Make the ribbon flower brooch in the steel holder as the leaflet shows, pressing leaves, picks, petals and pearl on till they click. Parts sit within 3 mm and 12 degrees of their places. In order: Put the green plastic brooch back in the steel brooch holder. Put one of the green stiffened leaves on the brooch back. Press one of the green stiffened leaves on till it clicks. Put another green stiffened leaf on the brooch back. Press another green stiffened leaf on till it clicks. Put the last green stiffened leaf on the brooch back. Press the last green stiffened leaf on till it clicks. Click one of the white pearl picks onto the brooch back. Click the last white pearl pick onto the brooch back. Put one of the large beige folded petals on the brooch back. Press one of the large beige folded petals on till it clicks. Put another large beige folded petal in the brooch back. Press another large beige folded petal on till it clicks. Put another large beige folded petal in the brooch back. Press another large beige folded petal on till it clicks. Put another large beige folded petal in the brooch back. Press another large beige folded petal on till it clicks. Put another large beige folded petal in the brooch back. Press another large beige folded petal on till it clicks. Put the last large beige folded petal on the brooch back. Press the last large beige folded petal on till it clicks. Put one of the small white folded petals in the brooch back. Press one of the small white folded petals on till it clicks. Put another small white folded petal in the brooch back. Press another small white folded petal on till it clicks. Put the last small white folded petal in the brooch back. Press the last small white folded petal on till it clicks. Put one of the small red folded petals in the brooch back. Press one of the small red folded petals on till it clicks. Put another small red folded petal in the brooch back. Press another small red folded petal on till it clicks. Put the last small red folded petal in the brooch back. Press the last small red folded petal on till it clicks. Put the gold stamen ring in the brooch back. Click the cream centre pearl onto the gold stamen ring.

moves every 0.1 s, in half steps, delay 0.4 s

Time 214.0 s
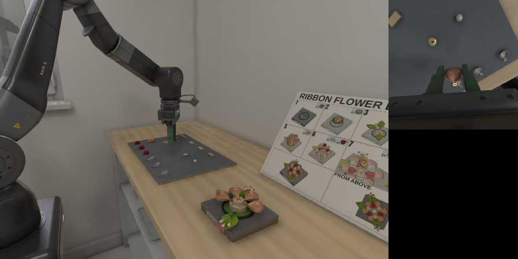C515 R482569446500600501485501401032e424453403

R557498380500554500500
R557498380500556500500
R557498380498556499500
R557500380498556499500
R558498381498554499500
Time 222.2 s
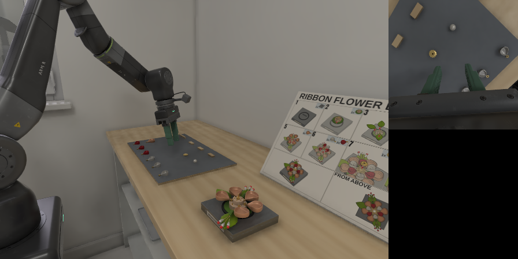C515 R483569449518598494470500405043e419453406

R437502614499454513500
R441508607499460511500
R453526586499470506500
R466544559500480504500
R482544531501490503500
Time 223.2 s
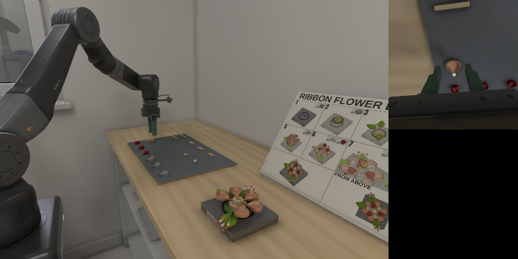C515 R453578505500600499545499411043e413471435

hold
hold
R501498494
hold
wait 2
R499512497
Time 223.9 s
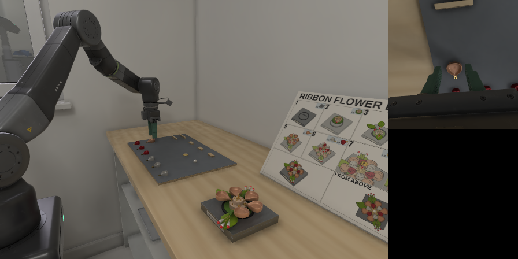C515 R452580505500600500546500411043e414472436

R499524497500498500500
R498524499
R498516499
R499508497
hold
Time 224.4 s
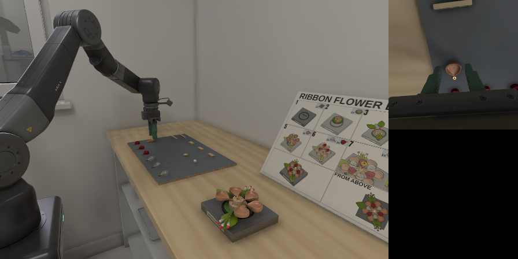C515 R453581504500600500546500411043e414472436

hold
R499498497500500500497
hold
hold
hold
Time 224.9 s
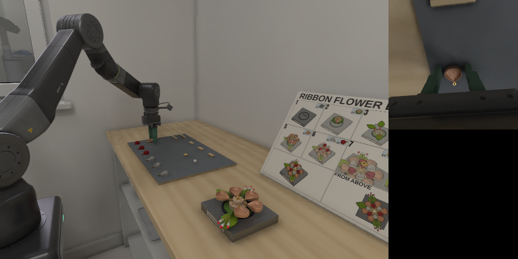C515 R453585504500600500546500411043e414474438

hold
R500498500500500500497
hold
R499498497500500500497
hold
R499498497501500498497
hold
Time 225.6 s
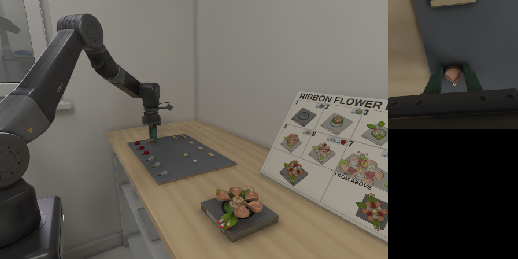C515 R453585505500600500546500411037e415474438

R498498499500500500497
hold
hold
hold
R499492497
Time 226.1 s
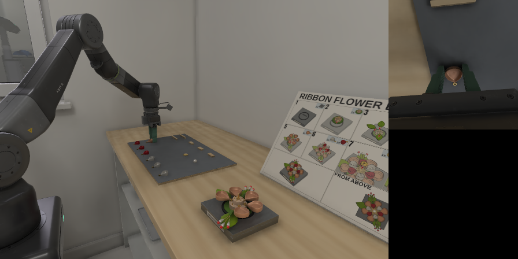C515 R453585504500600500546500411032e414474438

R499484497
R499474497
R499468497
R499478497
R499492497
hold
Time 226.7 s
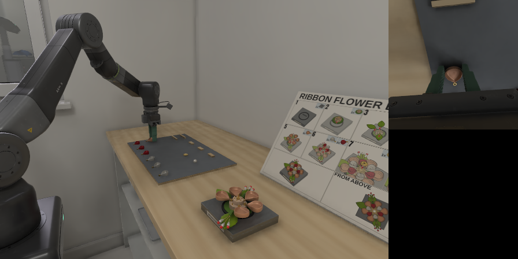C515 R453583504500600500546500411032e414474437

hold
R508472477500512500500
R519448454500526500500
R535442419502548501500
R545456392500566500500
R551474377500574500500
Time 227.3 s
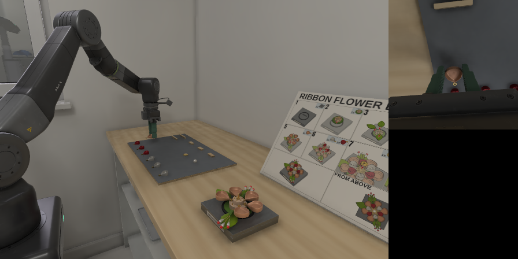C515 R453580504500600500546500411032e414472436

R553492374500578500500
R554498372500578500500
R553498374498578499500
R553498374498578499500
R553500374500578500500
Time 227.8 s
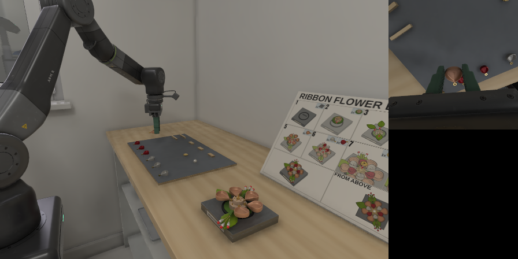C515 R463569482500600501500501400032e416459419

R554498372500578500500
R553498374498578499500
R553498374497578501500
R555498375498578499500
R555500375498578499500
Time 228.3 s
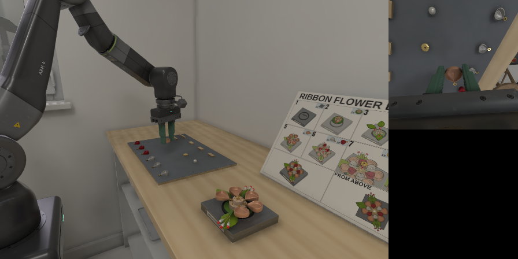C515 R478569448500600501432501427032e422452402

R555498375498578499500
R555498375498578499500
R553498374498578499500
R553500374500578500500
R555500375500578500500
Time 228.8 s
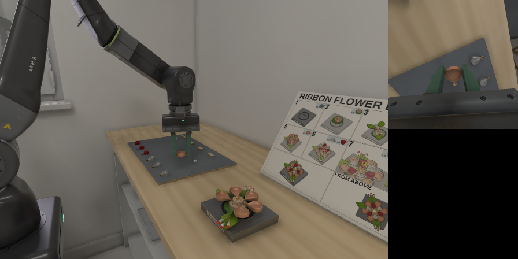C515 R493569414500600500400500492032e428449388

R555498379498576499500
R550500388497568501500
R536508417498548499500
R521516450498528499500
R509524480498514499500
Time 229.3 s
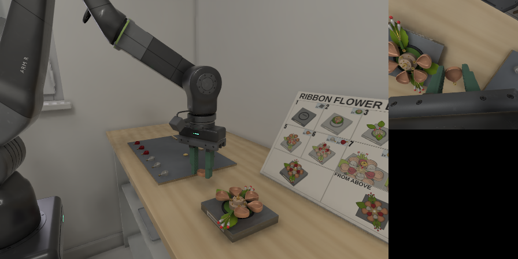C515 R508569380500600501422499562032e437450375

R503530495
R500520500
hold
R497498501
hold
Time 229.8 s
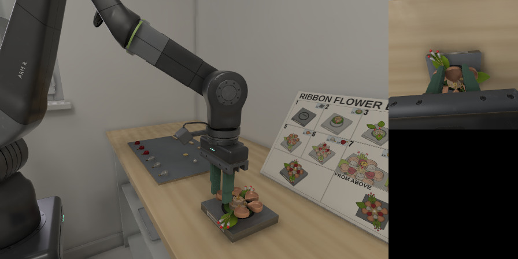C515 R516572361500600501452499588032e446454368

hold
hold
R496498502
hold
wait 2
R497504501
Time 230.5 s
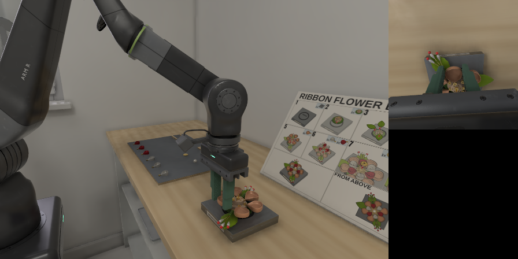C515 R516575361500600500452500588032e447455368

R496510502
R496510502
R499508502
R500506500
R498506499
hold
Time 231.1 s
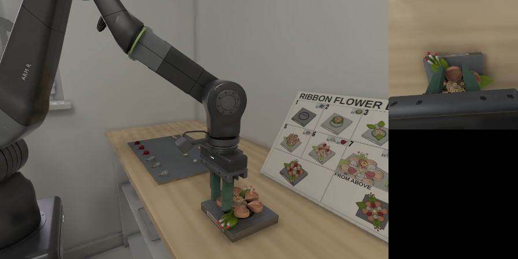C515 R516576361500600500452500588032e448455369

hold
R497498501
hold
R497498501500500500505
hold
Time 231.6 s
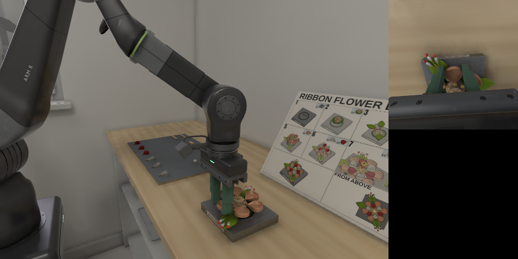C515 R516578361500600500452500588032e449456369

hold
hold
R498496499
R498484499
R499474502496500502500
R506480506487500523500
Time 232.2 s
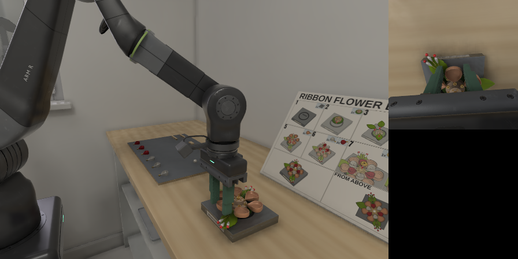C515 R516578361500600500452500588037e449456369

R515492511477500544479
R523500513471500555500
R519498511471500550470
R510498506482500531500
R501498503493500512500
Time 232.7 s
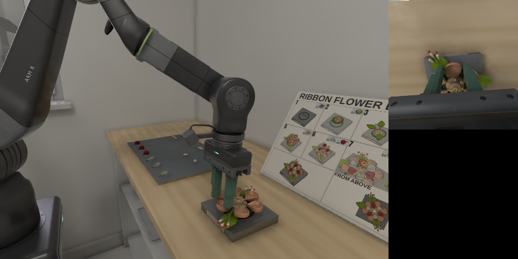C515 R517574362488599494452500588037e450457370

R496496500
R497500501
R498510499
R497518501
R497516501
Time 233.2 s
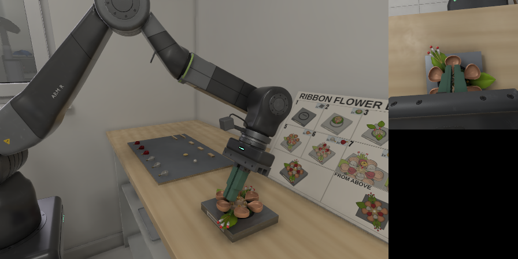C515 R521574364460589478452500588004e466471377

R499512502
R500512500
R500516500
hold
hold
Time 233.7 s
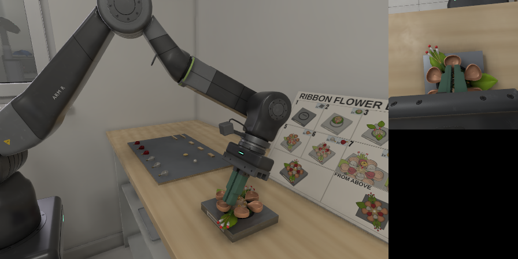C515 R521577364460589478452500588004e467473377

R497490501501500498526
R497466501
R496452502501494498500
R493456505502482497500
R486474517506450494500
R476492530509420492500
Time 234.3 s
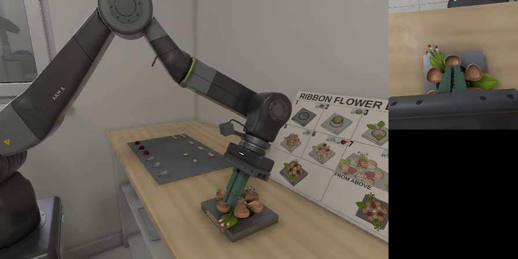C515 R521577364460589478452500588004e468473377

R465498549510404490500
R454498564514398492500
R450500573516396495500
R449500574517396498500
R448500576516396500500
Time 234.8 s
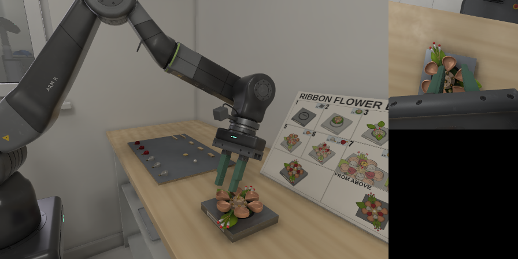C515 R518569367473591470425499566030e457464380

R445500577517396503500
R442500578516396509500
R440500577514396512500
R439500578511396513500
R439500576510396515500
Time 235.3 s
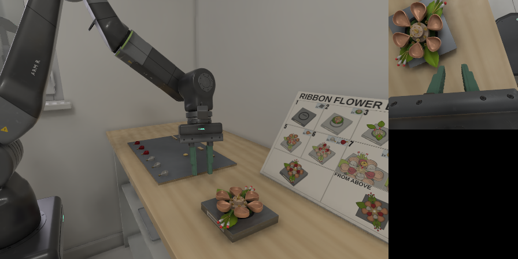C515 R505569387507596474404500474030e435451385

R441500572506396517500
R446506563502398517500
R459524548500412516500
R472542530499430513500
R487544515500460509500
